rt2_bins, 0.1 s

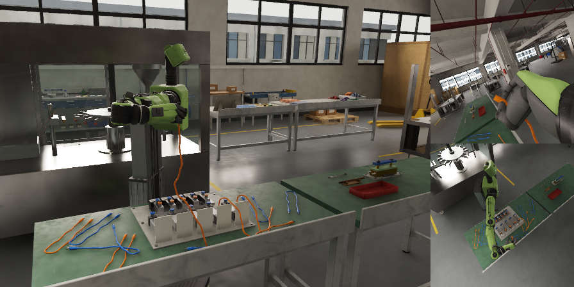R 323 -628 1416, 31 86 -41, 92 -16 35, 0, tips 19 36 105, 19 56 107, 6 45 63, -10 43 56. Base. Camera 734 -1804 1629, -23 94 -24, 97 24 1

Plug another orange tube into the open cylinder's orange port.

0 125 130 146 126 122 129 254 128 128 128 128 128 128 128 128 128 128 128 128 128 128 128
